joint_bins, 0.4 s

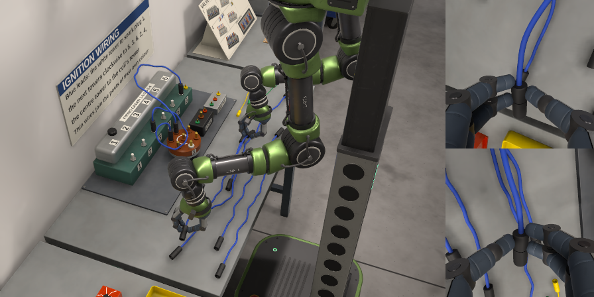R joints -23 -23 108 16 -105 32, 283 -117 77, 27 2 -96, 95 -15 26, 10, tips 0 -13 144, 12 15 146, -12 14 147. L joints 35 -16 107 -11 -110 -32, 310 378 100, 31 2 -95, -95 -10 -31, 10, tips 0 14 144, 12 -14 146, -12 -13 146. Torso joints 824. Base. Camera -192 1327 1420, 27 -68 -68, -93 -37 0

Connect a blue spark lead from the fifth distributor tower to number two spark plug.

156 110 149 154 160 109 0 128 128 128 128 128 128 128 128 128 136 128 129 184 128 135 0 128 131 131 128 126 130 128 126 130 128 128 128 128
